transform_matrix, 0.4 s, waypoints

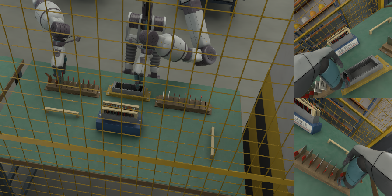R 623 -387 96, 1 -1 -100, 100 -2 1, 29, tips 21 24 153, 22 91 154, 8 55 80. L 598 50 104, 1 -1 -100, -100 2 -1, 31, tips 22 -22 154, 22 -93 155, 9 -55 80. Base. Camera 2002 209 1420, -70 -5 -71, -14 99 6
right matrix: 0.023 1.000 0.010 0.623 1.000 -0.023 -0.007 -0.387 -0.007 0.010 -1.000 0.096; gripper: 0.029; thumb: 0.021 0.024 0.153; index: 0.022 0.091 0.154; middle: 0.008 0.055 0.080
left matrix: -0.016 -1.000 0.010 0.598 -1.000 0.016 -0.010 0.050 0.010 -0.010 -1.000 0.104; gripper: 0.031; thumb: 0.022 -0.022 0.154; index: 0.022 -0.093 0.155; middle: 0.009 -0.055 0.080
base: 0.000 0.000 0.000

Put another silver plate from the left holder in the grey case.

right matrix: -0.003 1.000 0.010 0.623 1.000 0.004 -0.005 -0.383 -0.005 0.010 -1.000 0.147; gripper: 0.014; thumb: 0.022 0.030 0.152; index: 0.022 0.086 0.154
left matrix: -0.016 -1.000 0.008 0.602 -1.000 0.016 -0.010 0.092 0.010 -0.008 -1.000 0.112; gripper: 0.043; thumb: 0.022 -0.014 0.154; index: 0.022 -0.101 0.155; middle: 0.009 -0.055 0.090
